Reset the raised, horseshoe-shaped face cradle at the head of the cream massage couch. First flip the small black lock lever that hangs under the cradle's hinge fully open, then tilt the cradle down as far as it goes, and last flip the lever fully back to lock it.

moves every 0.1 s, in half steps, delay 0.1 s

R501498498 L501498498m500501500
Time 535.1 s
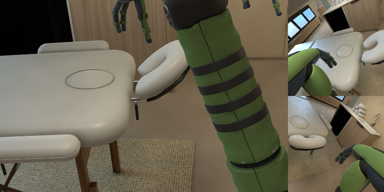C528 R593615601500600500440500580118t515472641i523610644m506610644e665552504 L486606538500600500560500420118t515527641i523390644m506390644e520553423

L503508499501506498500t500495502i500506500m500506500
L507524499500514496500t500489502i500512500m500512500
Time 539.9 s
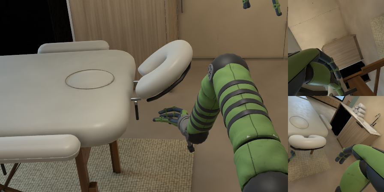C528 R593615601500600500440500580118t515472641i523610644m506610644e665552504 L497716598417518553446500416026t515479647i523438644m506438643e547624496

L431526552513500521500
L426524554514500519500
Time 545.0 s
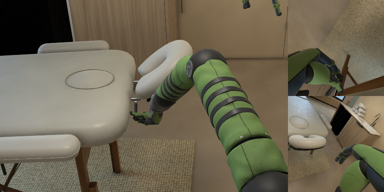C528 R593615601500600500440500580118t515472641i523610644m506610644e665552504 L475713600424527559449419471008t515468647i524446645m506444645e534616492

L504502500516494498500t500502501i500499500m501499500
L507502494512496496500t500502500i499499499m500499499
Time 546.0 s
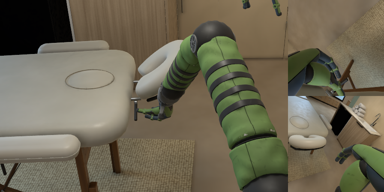C528 R593615601500600500440500580118t515472641i523610644m506610644e665552504 L487697582426545550435435461027t515480647i523437643m506438644e532590480

L505370478497486455500
L498372499499488454500e409460428
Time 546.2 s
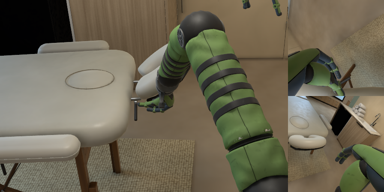C528 R593615601500600500440500580118t515472641i523610644m506610644e665552504 L488687580430555546429443459027t515480647i523438643m506438644e523583472

L494376519501490455500
L495386539504490454500
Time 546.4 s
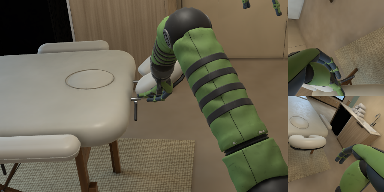C528 R593615601500600500440500580118t515472641i523610644m506610644e665552504 L488677581437564544423453457027t515480647i523438643m506438644e516580466

L497400555506492455500
R501498498 L500420569510492454500
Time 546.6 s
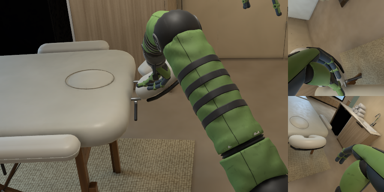C528 R593615601500600500440500580118t515472641i523610644m506610644e665552504 L488668585445571543419465454027t515480647i523438643m506438644e511582465

L504442580512492455500
L512468581512492460500
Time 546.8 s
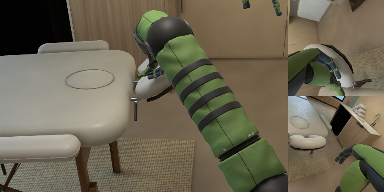C528 R593615601500600500440500580118t515472641i523610644m506610644e665552504 L489663592454577544416477451027t515479647i523438643m506438644e508587468

L520490577511494463500
L524510566510496472500
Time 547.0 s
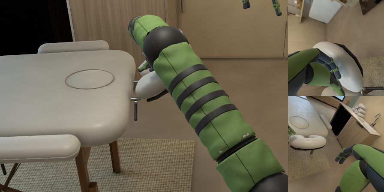C528 R593615601500600500440500580118t515472641i523610644m506610644e665552504 L491661600462581545415489449027t515479647i523438643m506438644e507594472

L522520550508496482500
L519520532
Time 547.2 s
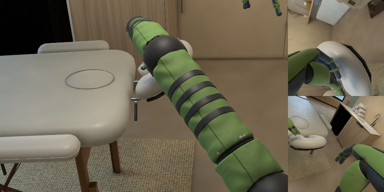C528 R593615601500600500440500580118t515472641i523610644m506610644e665552504 L494664605467582546415496447027t515480647i523438643m506438644e507601476

hold
hold
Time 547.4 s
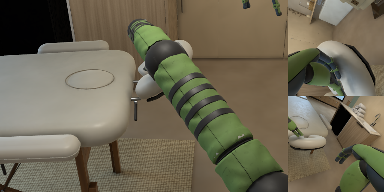C528 R593615601500600500440500580118t515472641i523610644m506610644e665552504 L495665607468582547415497447027t515480647i523438643m506438644e508603478

hold
hold
R499498497 L512506498501502503500
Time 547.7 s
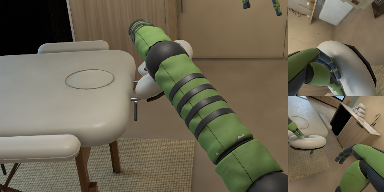C528 R593615601500600500440500580118t515472641i523610644m506610644e665552504 L495665607468582547415497447027t515480647i523438643m506438644e508603477

L525514497500504506500
L545526497498508514500
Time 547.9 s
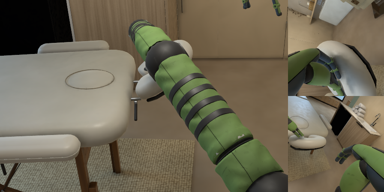C528 R593615601500600500440500580118t515472641i523610644m506610644e665552504 L496665607467582547415497447026t515480647i523440643m506438644e508602477

L558540496497510518500i501497501
L567552495495510522500i502494502
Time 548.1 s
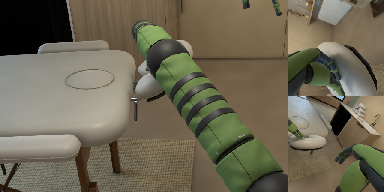C528 R593615601500600500440500580118t515472641i523610644m506610644e665552504 L499667607465580548414493449024t515480647i521443642m506438644e510601478

L565558494496508524500
L561562495496508524500i503493502
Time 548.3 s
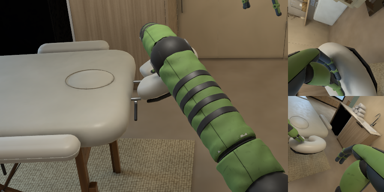C528 R593615601500600500440500580118t515472641i523610644m506610644e665552504 L504671607461578548414487451025t515480647i522442642m506438644e514599479

L556566495497508523500i503492503
L546568493498506521500i503490503
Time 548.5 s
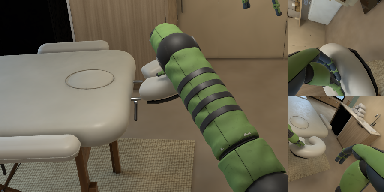C528 R593615601500600500440500580118t515472641i523610644m506610644e665552504 L509675607456575549414481453024t515480647i522443642m506438644e517599480

L539566495499506519500
L530558495498504514500i503489503
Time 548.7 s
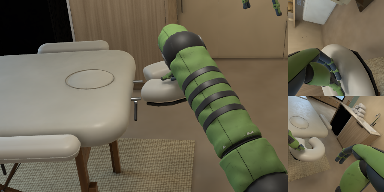C528 R593615601500600500440500580118t515472641i523610644m506610644e665552504 L512680607452573550415476454025t515480647i523442643m506438644e520599482

L524552495499504513500i503489503
L513540495501502509500i503488503
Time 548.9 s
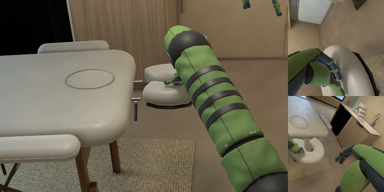C528 R593615601500600500440500580118t515472641i523610644m506610644e665552504 L514685607450570550415472455025t515480647i523441643m506438644e523600483

L511532494500502506500
L504522495i502489503
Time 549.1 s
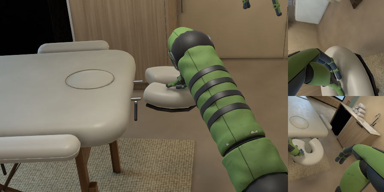C528 R593615601500600500440500580118t515472641i523610644m506610644e665552505 L516688607448569551416470455026t515480647i524439643m506438644e524600483

Li502489503
L502516496497500501500i502488503
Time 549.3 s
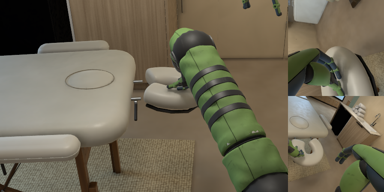C528 R593615601500600500440500580118t515472641i523610644m506610644e665552505 L516688607448568551416469455026t515480647i523440643m506438644e524600483

hold
Li502487504
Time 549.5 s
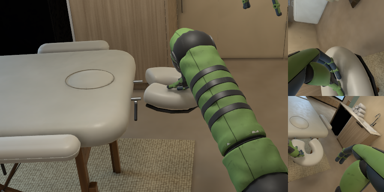C528 R593615601500600500440500580118t515472641i523610644m506610644e665552505 L516688607448568551416469455026t515480647i523441643m506438644e525600484

L500510494i503486504
L499494480499502502500i503485504
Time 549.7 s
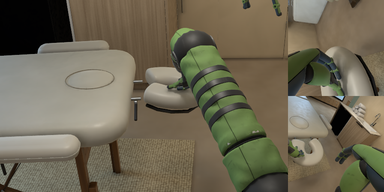C528 R593615601500600500440500580118t515472641i523610644m506610644e665552505 L516688607448568551416469455025t515480647i523441642m506438644e525600484

L497478464498502506500i503485504
L486466436498508514500
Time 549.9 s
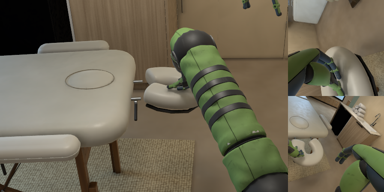C528 R593615601500600500440500580118t515472641i523610644m506610644e665552505 L516687606448568552416469456028t515480647i523435644m506438644e524597482

L469464413498512525500
L447482402500514532500i499506499
